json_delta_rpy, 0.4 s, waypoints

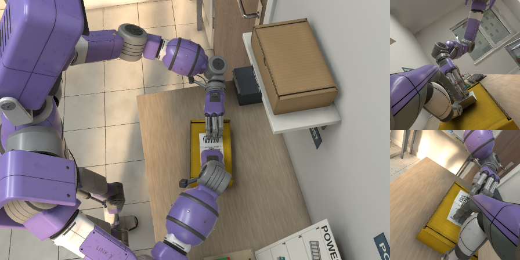R 430 -64 79, 1 -2 -100, 19 98 -2, 73, tips 15 2 125, 21 91 126, 4 90 125, -13 92 122. L 464 60 92, -12 -64 -76, 15 74 -65, 9, tips 15 -35 123, 22 -59 125, 3 -59 125, -13 -57 121. Base. Camera 323 -522 1214, 7 47 -88, 98 -18 -2

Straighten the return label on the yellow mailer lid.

{"right": {"position": {"x": 0.2, "y": -2.3, "z": -6.1}, "rotation": {"roll": -1.1, "pitch": 0.9, "yaw": 0.0}, "grip": 0.79, "thumb": {"thumb_x": 0.1, "thumb_y": -0.2, "thumb_z": 0.0}, "index": {"index_x": 0.0, "index_y": -0.1, "index_z": 0.1}, "middle": {"middle_x": -0.9, "middle_y": 5.1, "middle_z": 2.0}, "ring": {"ring_x": -0.1, "ring_y": 0.0, "ring_z": 0.0}}, "left": {"position": {"x": 0.2, "y": -4.2, "z": 0.7}, "rotation": {"roll": 15.9, "pitch": -3.3, "yaw": -0.4}, "grip": 0.30, "thumb": {"thumb_x": 0.6, "thumb_y": 12.7, "thumb_z": 1.1}, "index": {"index_x": -1.1, "index_y": -5.8, "index_z": 0.8}, "middle": {"middle_x": 0.8, "middle_y": -6.0, "middle_z": 0.9}, "ring": {"ring_x": 0.0, "ring_y": -9.6, "ring_z": -0.1}}}
